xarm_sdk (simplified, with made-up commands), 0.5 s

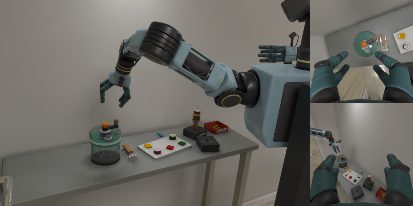R 419 -49 477, 40 91 -7, 92 -40 2, 112, tips 19 -66 131, 19 66 131, -19 66 131, -19 -66 131. L 346 593 288, 22 29 -93, 11 -96 -27, 59, tips 19 38 131, 19 -38 131, -19 -38 131, -19 38 131. Base. Camera -729 581 648, 94 -14 -33, -13 -99 5
right.set_servo_cartesian([419.1, -48.6, 476.8, 162.0, -85.7, 84.5])
right.set_gripper_position(850)
right.move_thumb(18.6, -65.8, 131.2)
right.move_index(18.6, 65.7, 131.2)
right.move_middle(-18.6, 65.7, 131.2)
right.move_ring(-18.6, -65.7, 131.2)
left.set_servo_cartesian([346.2, 593.2, 287.6, -163.6, -14.2, 2.3])
left.set_gripper_position(450)
left.move_thumb(18.7, 37.6, 131.0)
left.move_index(18.6, -37.7, 131.3)
left.move_middle(-18.6, -37.6, 131.1)
left.move_ring(-18.6, 37.5, 131.1)
base.move(0.0, 0.0, 0.0)

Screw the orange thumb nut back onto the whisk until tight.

right.set_servo_cartesian([419.5, -48.8, 476.6, 161.9, -85.7, 84.6])
left.set_servo_cartesian([337.9, 581.3, 292.5, -157.9, -18.9, 0.7])
left.set_gripper_position(452)
left.move_index(18.6, -38.0, 131.3)
left.move_middle(-18.6, -38.5, 131.0)
left.move_ring(-18.6, 37.6, 131.1)
